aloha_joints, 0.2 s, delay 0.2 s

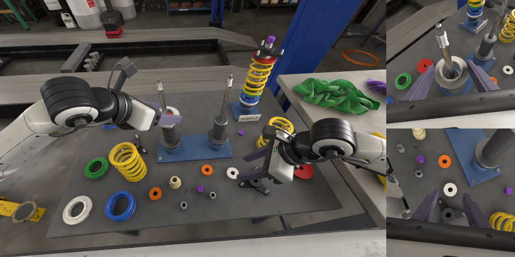R joints 31 68 -50 136 -115 68 0, 345 -186 803, 20 34 -92, 87 -50 0, 61. L joints 48 39 -50 130 -135 80 33, 478 59 936, 56 -43 -71, -61 -79 0, 80. Torso joints 321. Base. Head -3 52. Camera 145 -4 1282, 61 -4 -79, -6 -100 0
[0.844, 0.685, -0.866, 2.271, -2.350, 1.394, 0.579, 0.63, 0.533, 1.194, -0.872, 2.368, -2.010, 1.193, -0.009, 0.47, 0.321, 0.000, 0.000, 0.000, -0.061, 0.909]

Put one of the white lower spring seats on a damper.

[0.808, 0.692, -0.883, 2.263, -2.387, 1.359, 0.572, 0.56, 0.533, 1.194, -0.872, 2.368, -2.010, 1.193, -0.008, 0.47, 0.321, 0.000, 0.000, 0.000, -0.061, 0.909]
